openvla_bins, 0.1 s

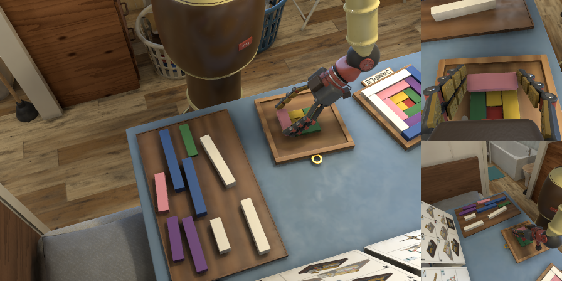R 224 -67 1211, -62 55 56, -21 -81 55, 88. Camera 1046, -6 -55 -84

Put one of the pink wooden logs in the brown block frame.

127 128 128 128 128 128 154
